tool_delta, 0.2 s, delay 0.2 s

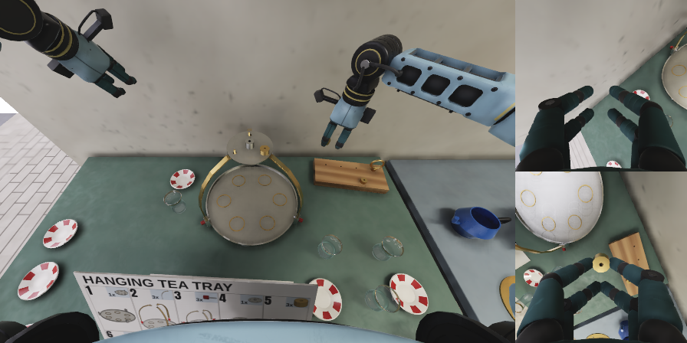R 212 375 398, -6 100 2, 52 1 85, 18, tips 19 -17 130, 19 17 130, -19 5 126, -19 -6 127. L -326 224 450, 0 77 64, 71 45 -54, 21, tips 19 18 131, 19 -18 131, -19 -18 131, -19 18 131. Base. Head 0 52. Camera 634, 0 79 61, 100 0 0

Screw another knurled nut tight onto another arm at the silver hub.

R577404440502501546485t500514495i500477490m500490495r500511494 L500500500500500500501t500500500i500499500m500499500r500500500 B500500500
